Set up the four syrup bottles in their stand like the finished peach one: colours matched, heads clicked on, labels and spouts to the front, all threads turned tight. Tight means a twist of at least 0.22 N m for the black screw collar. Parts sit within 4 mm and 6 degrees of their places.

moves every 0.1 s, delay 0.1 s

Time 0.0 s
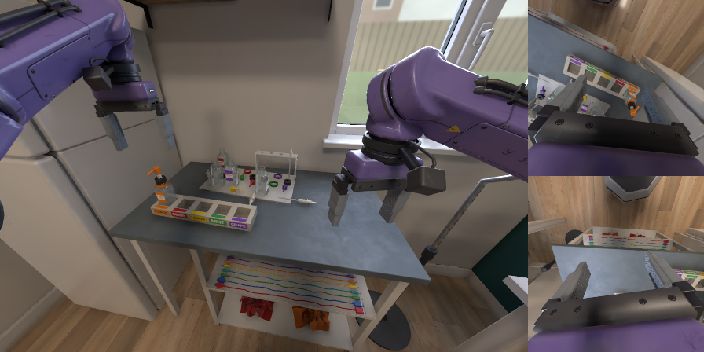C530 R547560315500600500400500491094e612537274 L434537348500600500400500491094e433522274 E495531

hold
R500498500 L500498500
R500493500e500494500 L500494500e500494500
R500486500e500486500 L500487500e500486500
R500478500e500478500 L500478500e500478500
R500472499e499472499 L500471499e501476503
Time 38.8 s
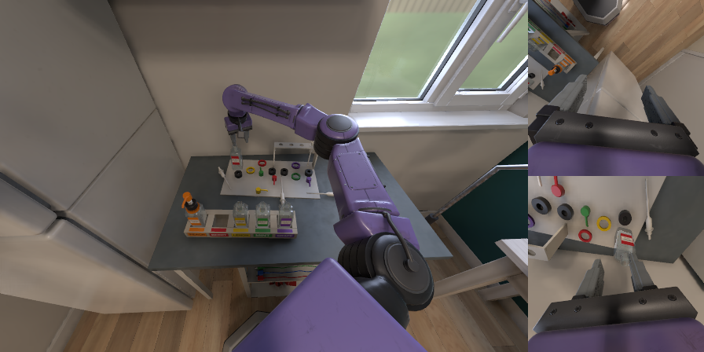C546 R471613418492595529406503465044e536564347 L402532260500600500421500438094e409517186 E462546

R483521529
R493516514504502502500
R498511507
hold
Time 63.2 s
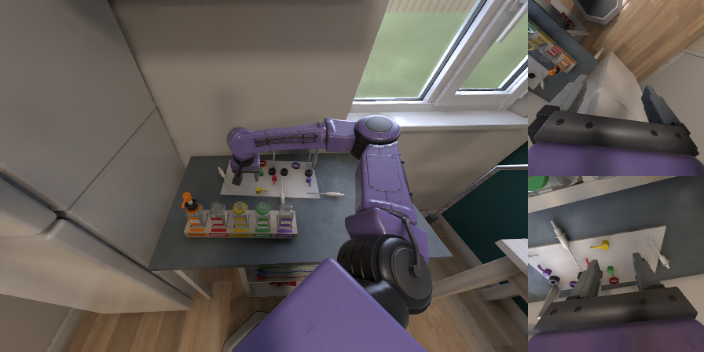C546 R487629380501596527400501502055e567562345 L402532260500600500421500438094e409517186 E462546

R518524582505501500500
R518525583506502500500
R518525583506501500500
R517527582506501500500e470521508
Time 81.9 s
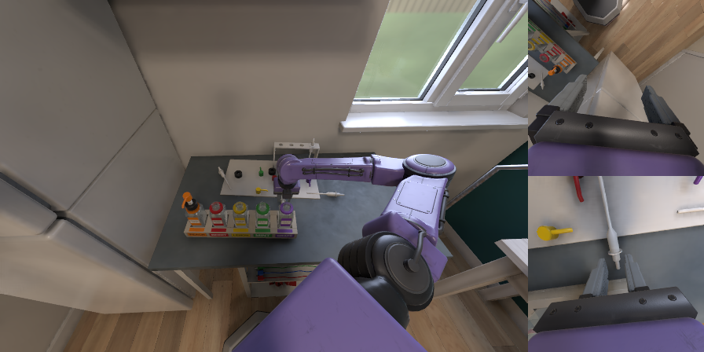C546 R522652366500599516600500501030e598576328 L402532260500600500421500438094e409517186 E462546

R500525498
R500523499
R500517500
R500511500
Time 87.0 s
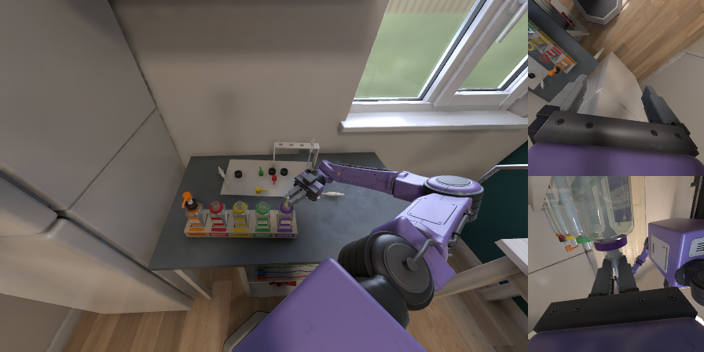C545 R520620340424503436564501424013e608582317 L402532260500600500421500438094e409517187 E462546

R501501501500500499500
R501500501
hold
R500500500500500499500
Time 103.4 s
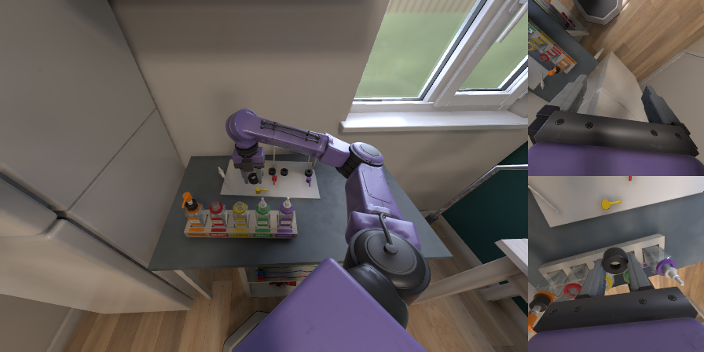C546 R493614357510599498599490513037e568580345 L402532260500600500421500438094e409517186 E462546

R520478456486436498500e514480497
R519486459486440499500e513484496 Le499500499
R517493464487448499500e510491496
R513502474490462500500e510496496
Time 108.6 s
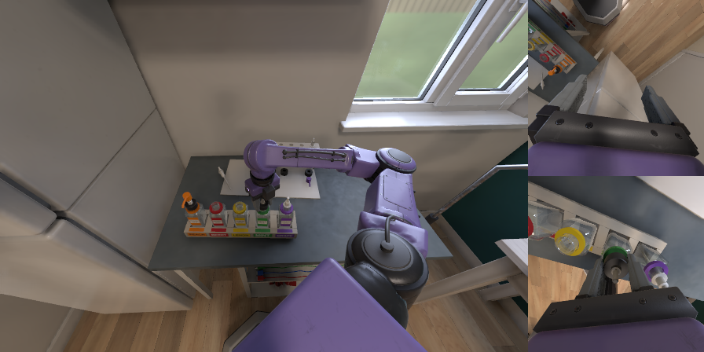C546 R500626340500600500594500535038e583580339 L402532260500600500421500438094e409517186 E462546

R500500500500576501500
R500500500500576501500e502496499
R500500500500576501500
R499500500500576500500
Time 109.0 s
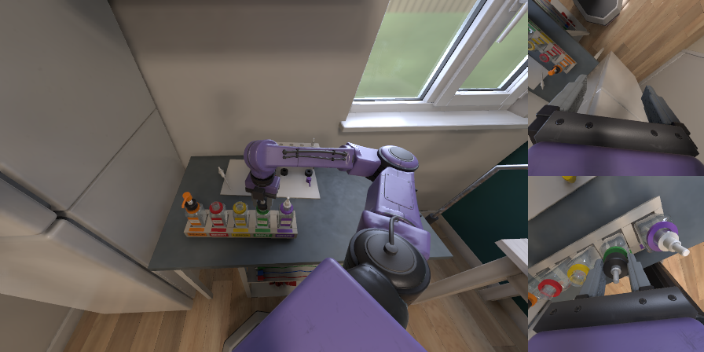C546 R500626340500600500588500452038e584578339 L402532260500600500421500438094e409517186 E462546

R499500500500576500500
R499500500500575500500e501497500
R500500500500575501500
R500500500500575501500
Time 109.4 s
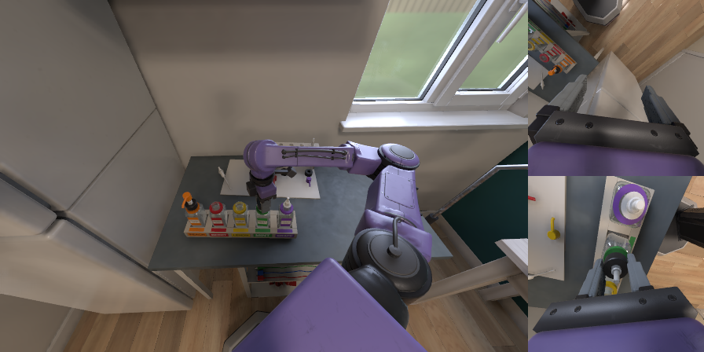C546 R500626340500600500522500402038e584577339 L402532260500600500421500438094e409517186 E462546

R500500500500576501500
R500500500500576500500e499497499
R500500500500576500500
R500500500500576500500
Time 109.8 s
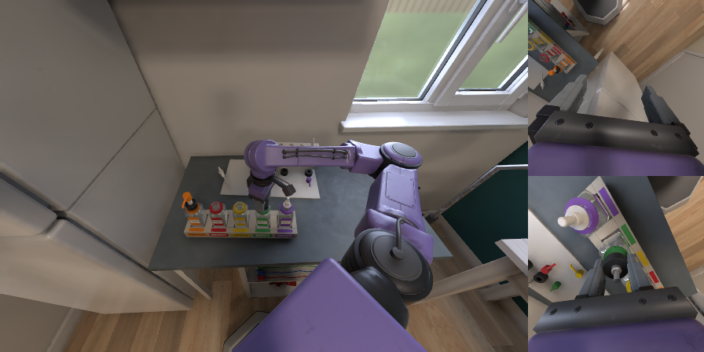C546 R500626340500600500450500413038e584576339 L402532260500600500421500438094e409517186 E462546

R500500500500576500500
R500500500500576500500e499497501
R500500500500573500500
R500500500500568500500
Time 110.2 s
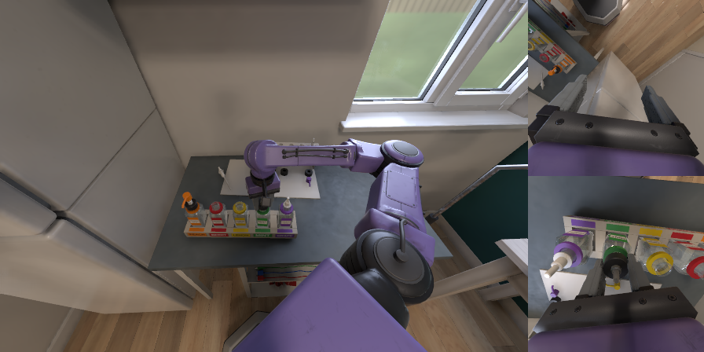C546 R500626340500600500400500491038e584574339 L402532260500600500421500438094e409517186 E462546

R500500500500554500500
R500500500500534500500
hold
hold
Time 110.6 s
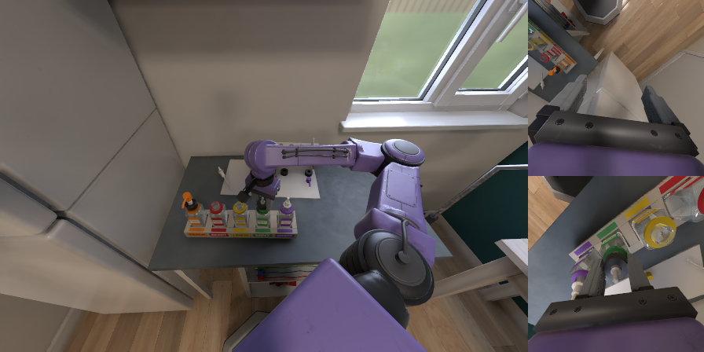C546 R500626340500600500411500546038e584573339 L402532260500600500421500438094e409517186 E462546

hold
hold
R500500500500500500510
R500500500500500500509
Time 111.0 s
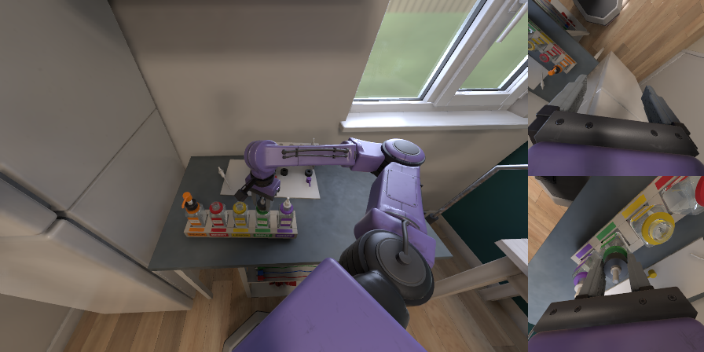C546 R500626340500600500412500548039e584573339 L402532260500600500421500438094e409517186 E462546

hold
hold
R500500499500497500500
R500500499500481500500
R500500500500462500500e500504501
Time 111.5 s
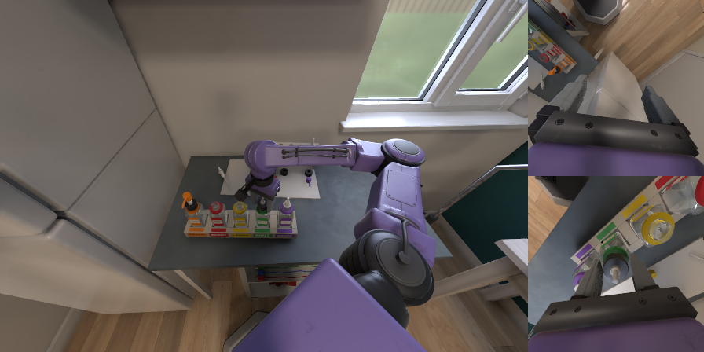C546 R500626340500600500412500547047e584573338 L402532260500600500421500438094e409517186 E462546

R500500500500444500500
R500500500500433500500
R500499500500428500500
R500500500500426500500e499505500 Le500500500
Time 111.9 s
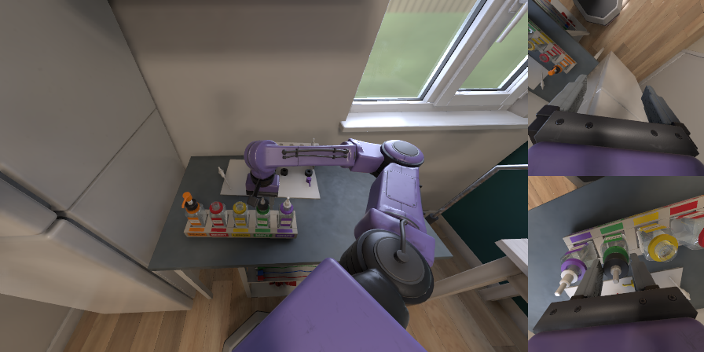C546 R500626340500600500401500488047e584574339 L402532260500600500421500438094e409517186 E462546

R500500500500425500500
R500500500500425500500
R500500500501425500500
R500500500501425500500e499506500 Le500500500
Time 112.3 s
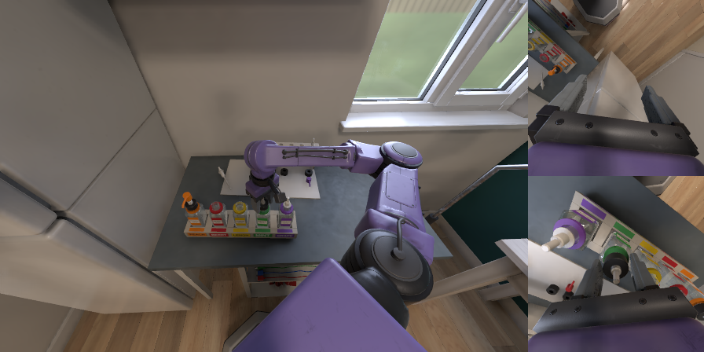C546 R500626340500600500434500424047e584576339 L402532260500600500421500438094e409517186 E462546

R500500500500425500500
R500500500500425500500
R500500500500425500500
R500500500500425500500e498505500
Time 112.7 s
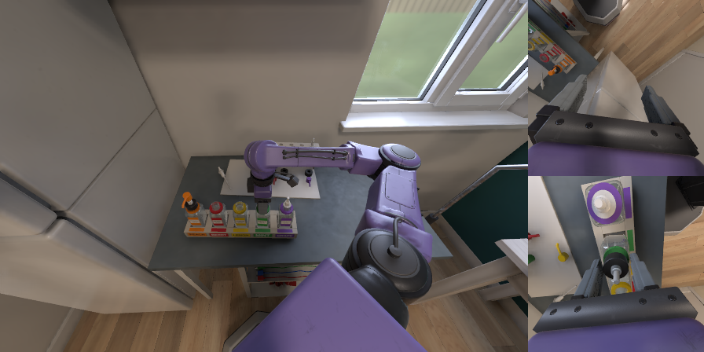C546 R500626340500600500523500403047e584577339 L402532260500600500421500438094e409517186 E462546

R500500500501425500500
R500500500500425500500
R500500500501425500500
R500500500500425500500e498506500
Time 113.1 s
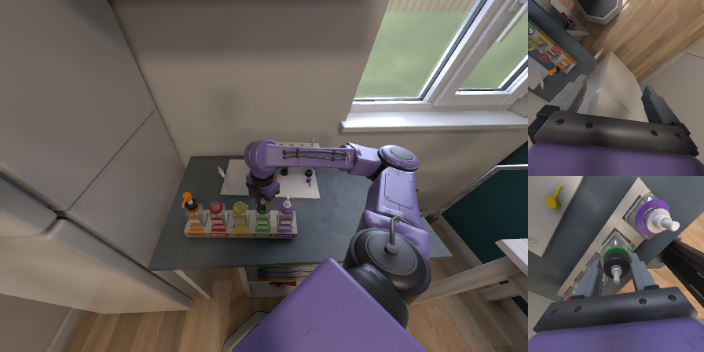C546 R500626340500600500588500453047e584578339 L402532260500600500421500438094e409517186 E462546

R500499500500425500500
R500500499500425500500
R500500499500425500500e498507500
R500500499501426500500
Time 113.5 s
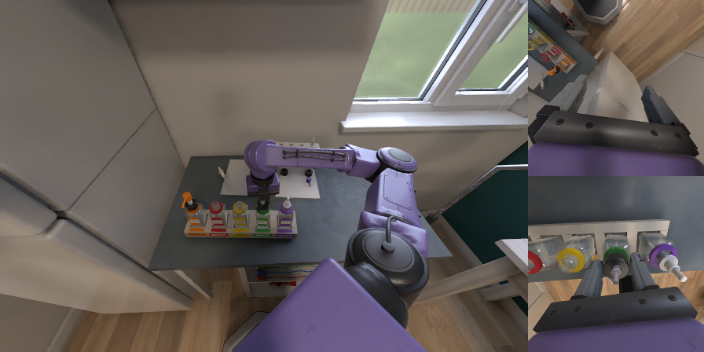C546 R500626340500600500594500535047e584580339 L402532260500600500421500438094e409517186 E462546

R500500500500430500500
R500500500500438500486
R500500500500457500500
hold
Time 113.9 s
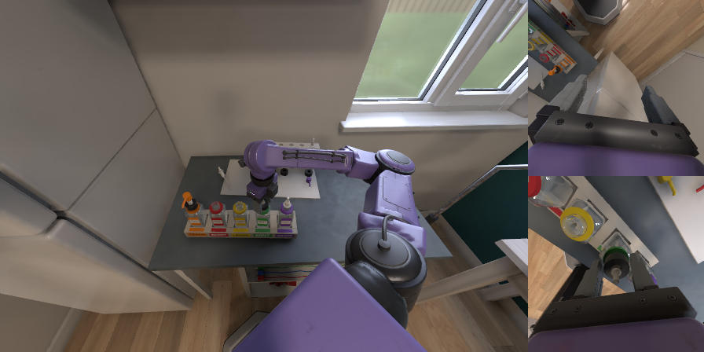C546 R500626340500600500544500590038e583582339 L402532260500600500421500438094e409517186 E462546

R500500500500491500500
R500500500500501500500
R500500500500518500500
R500500500500538500500e500499500
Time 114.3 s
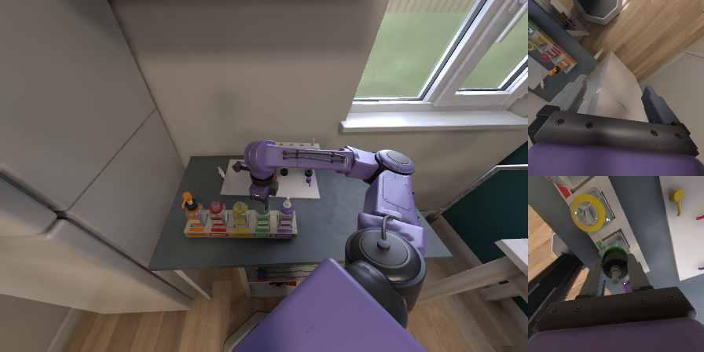C546 R500626340500600500532500595038e583582339 L402532260500600500421500438094e409517186 E462546

R500500500500556500500
R500500500500567500500
R500500500500572500500e500497500
R500500500500574500500
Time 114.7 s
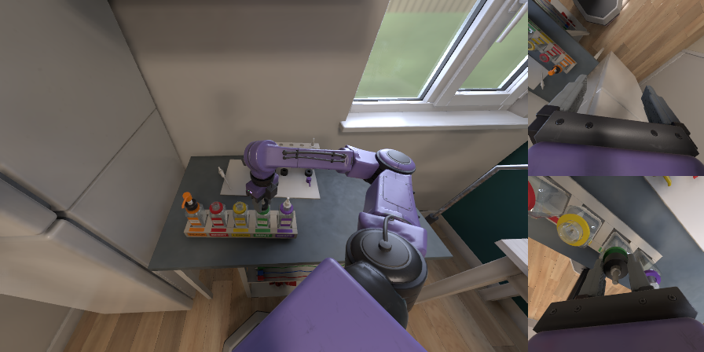C546 R500626340500600500581500559038e584580339 L402532260500600500421500438094e409517186 E462546

R500500500500574500500
R500500500500575500500
R500500500500575500500
R500500499500575500500e500497500
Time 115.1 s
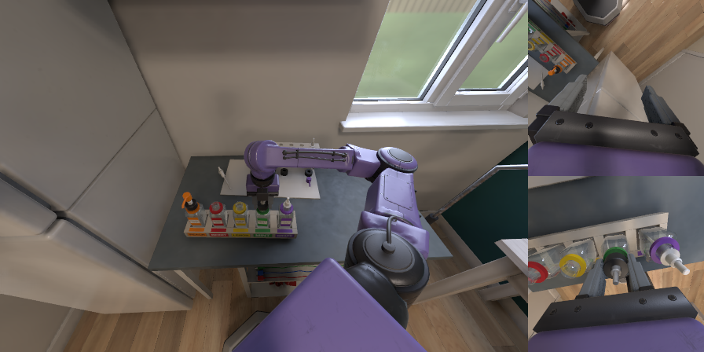C546 R500626340500600500598500479038e584579339 L402532260500600500421500438094e409517186 E462546

R500500500500575500500
R500500500500575500500
R500500500500575500500
R500500500500575500500e499496500
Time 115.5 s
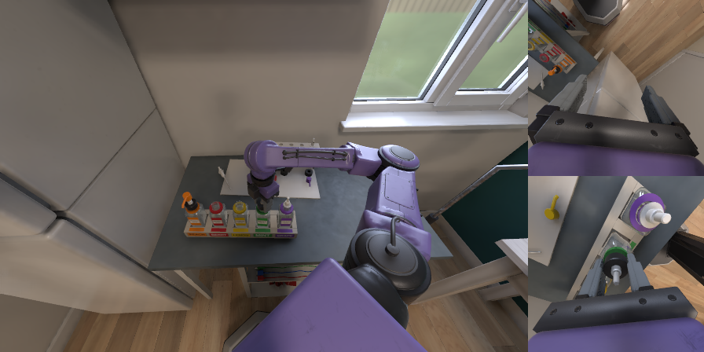C546 R500626340500600500550500413038e584577339 L402532260500600500421500438094e409517186 E462546

R499500500500575500500
R499500500500575500500
R500500500500575500500e500499499
R500500500500575501500
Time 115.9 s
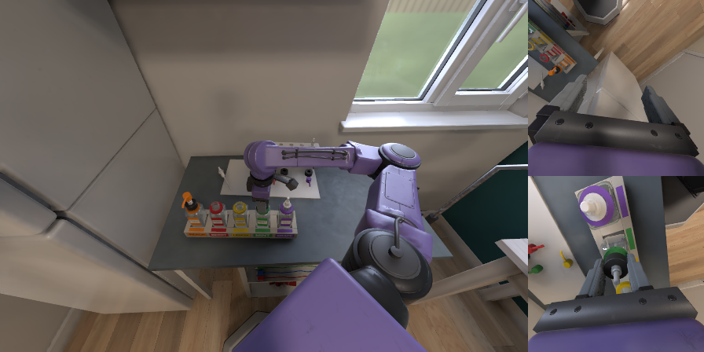C546 R500627340500600500478500402038e584576339 L402532260500600500421500438094e409517186 E462546

R500500500500575501500
R500500500500575501500
R499500500500575500500
R499500500500574500500
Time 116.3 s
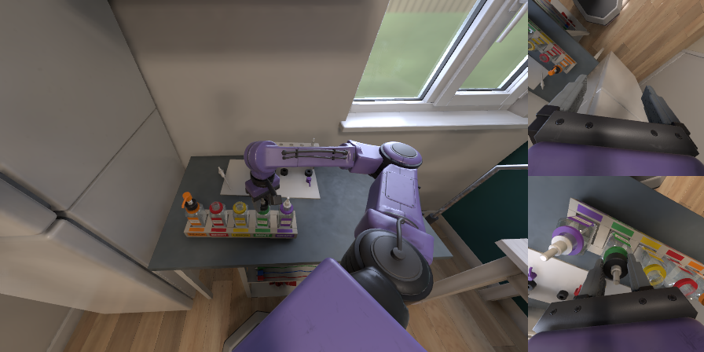C546 R500627340500600500408500461038e584575339 L402532260500600500421500438094e409517186 E462546

R499500500500570500500e501498501
R500500500500563501500
R500500500500543501500
R500500500500524501500
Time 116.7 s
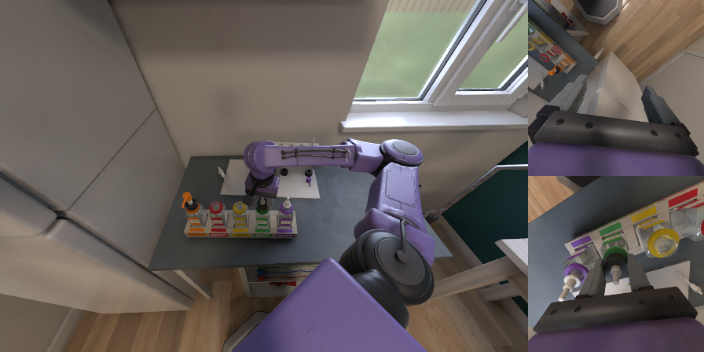C546 R500627340500600500407500536038e584574339 L402532260500600500421500438094e409517186 E462546

hold
hold
hold
hold
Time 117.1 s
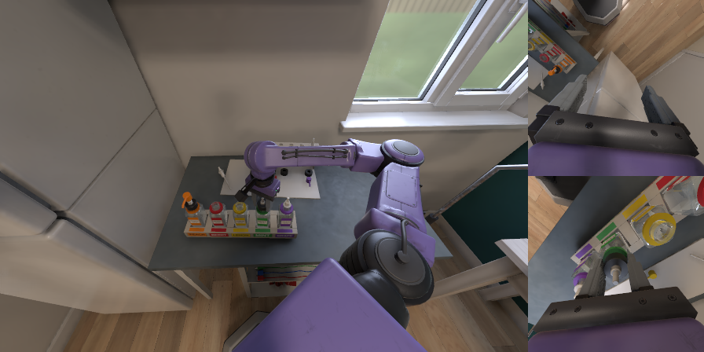C546 R500627340500600500412500548038e584574339 L402532260500600500421500438094e409517186 E462546

R500500500500500500510
R500500500500500500509
hold
hold
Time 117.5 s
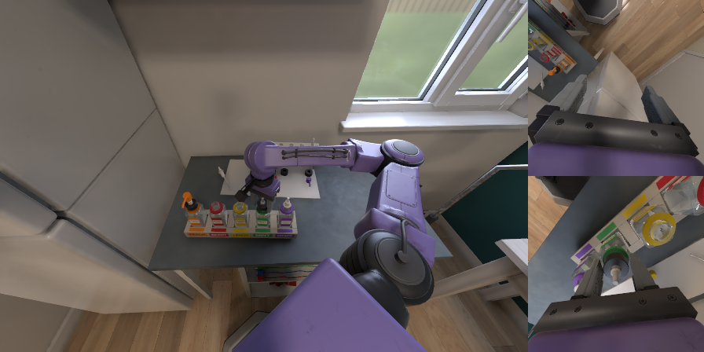C546 R500627340500600500412500548047e584574339 L402532260500600500421500438094e409517186 E462546

R500500500500490500500
R500500500500472500500
R500500500500453500500
R500500500500438500500e500504501
R500500499500430500500
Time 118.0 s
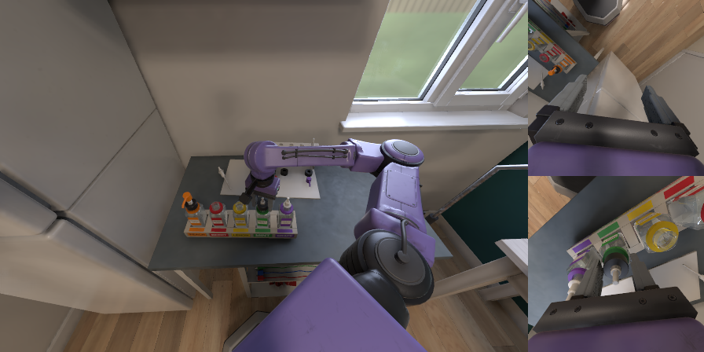C546 R500627340500600500401500517047e584574339 L402532260500600500421500438094e409517186 E462546

R500500499500427500500
R500499500500426500500
R500500500500426500500e500506500 Le500499500
R500500500500426500500
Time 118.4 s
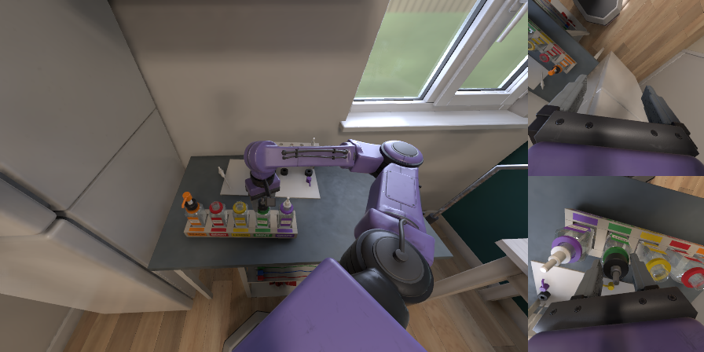C546 R500627340500600500414500449047e584575339 L402532260500600500421500438094e409517186 E462546

R500500500500426500500
R500500500500426500500
R500500500500426500500e499505500
R500500500500425500500
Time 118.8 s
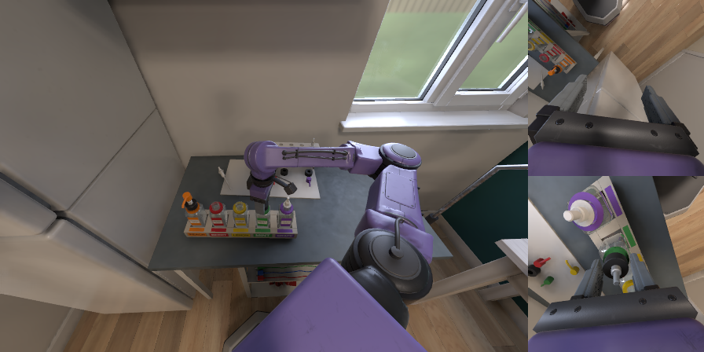C546 R500627340500600500480500402047e584576339 L402532260500600500421500438094e409517186 E462546

R500500500500425500500
R500499500500425500500
R500500500500426500500e499506500 Le500499500
R500500500500426500500
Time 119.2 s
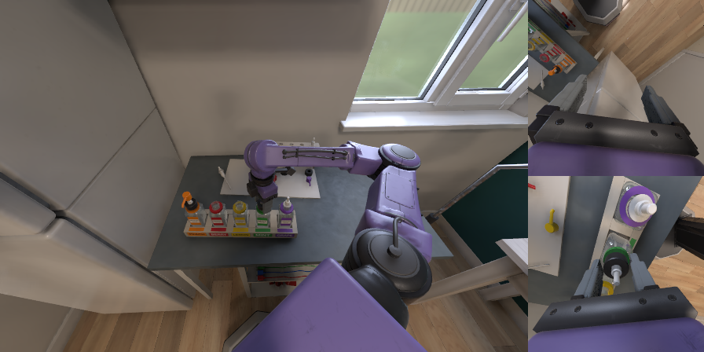C546 R500626340500600500568500427047e584577339 L402532260500600500421500438094e409517186 E462546

R500500500500426500500
R500500500501426500500
R500500500500426500500e499505500
R500500499500426500500
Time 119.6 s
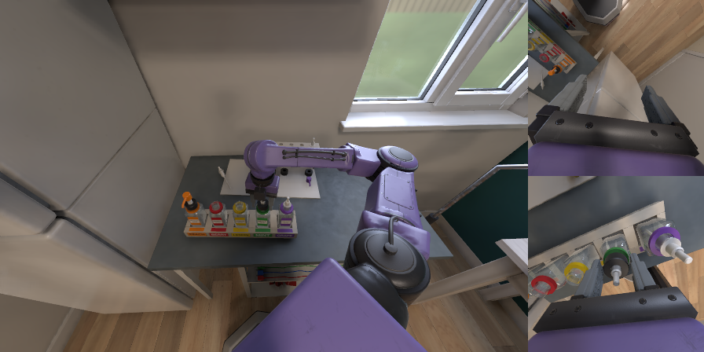C546 R500626340500600500600500501047e584579339 L402532260500600500421500438094e409517186 E462546

R500500500500426500500
R500500500500428500500e501508499
R500500500500432500500
R500500500500447500486
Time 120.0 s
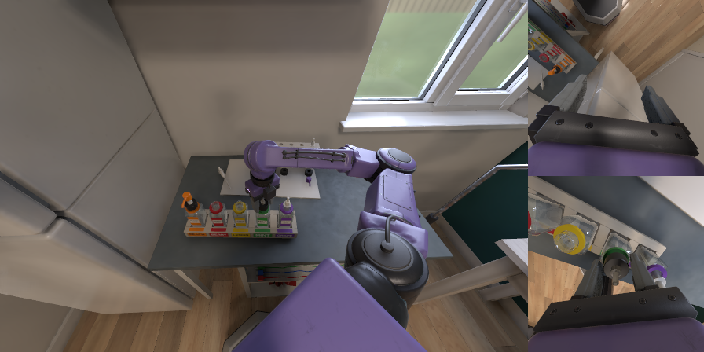C546 R500627340500600500574500567047e583581339 L402532260500600500421500438094e409517186 E462546

R500500500500467500500
hold
hold
R500500500500509500500
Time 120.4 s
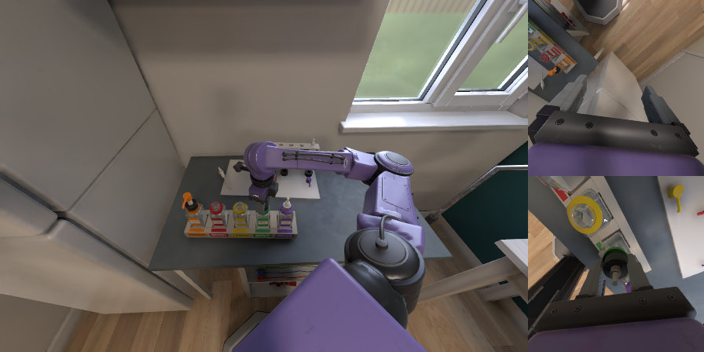C546 R500627340500600500535500594038e583583339 L402533260500600500421500438094e409517186 E462546

R500500500500528500500
R500500500500548500500
R500500500500562500500e502496500
R500500500500569500500
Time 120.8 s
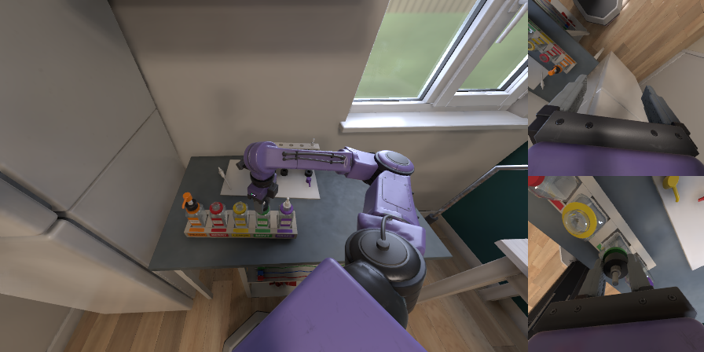C546 R500627340500600500563500578038e583581339 L402533260500600500421500438094e409517186 E462546

R500500500500573500500
R500500500500574500500
R500500500500574500500e499497500
R500500500500574500500
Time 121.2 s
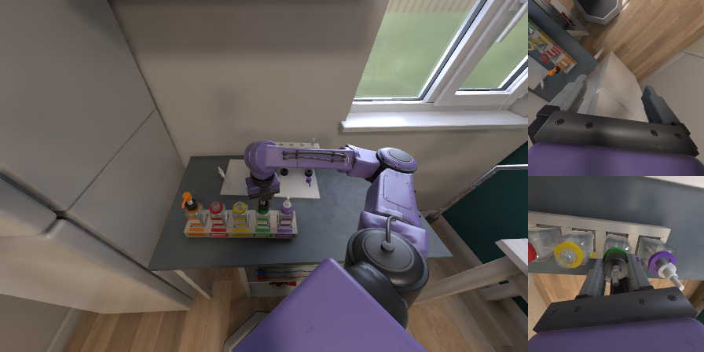C546 R500627340500600500600500508038e584579339 L402532260500600500421500438094e409517186 E462546

R500500500500574500500
R500500500500575500500
R500500500500575500500
R500500500500575500500e499496500
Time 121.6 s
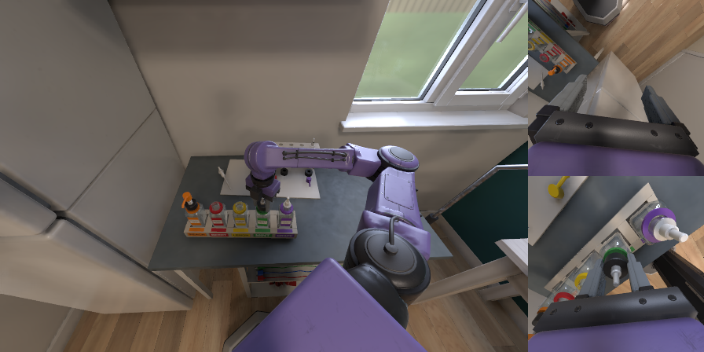C546 R500627340500600500573500431038e584578339 L402532260500600500421500438094e409517186 E462546

R500500500500574500500
R500500500500574500500
R500500500500574500500e499497500
R500500500500574500500
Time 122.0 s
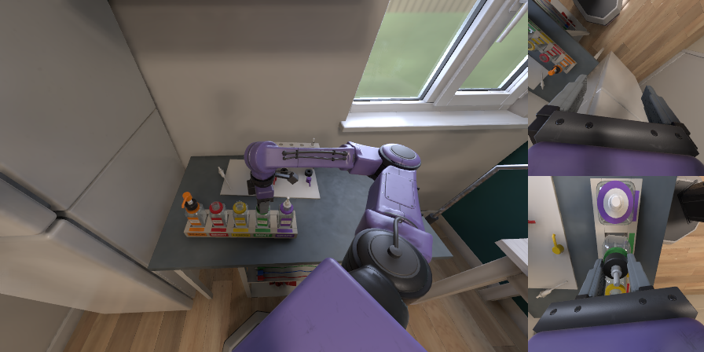C546 R500627340500600500508500400038e584577339 L402532260500600500421500438094e409517186 E462546

R499500500500575500500
R499500500500575500500e500497500
R500500500500575500500
R500500500500574500500
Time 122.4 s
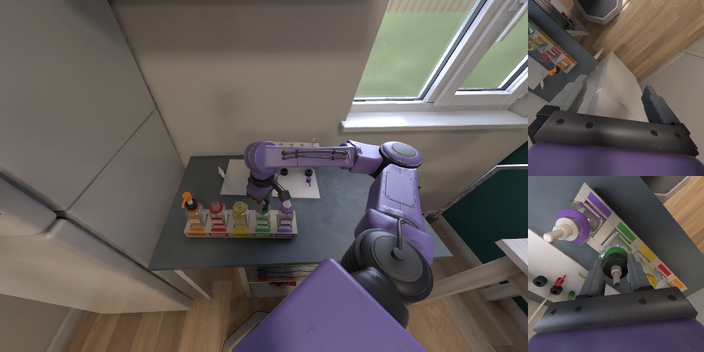C546 R500627340500600500424500435038e584575339 L402532260500600500421500438094e409517186 E462546

R500500500500574501500
R500500500500572501500e501498500
R500500500500567500500
R500500500500553500500
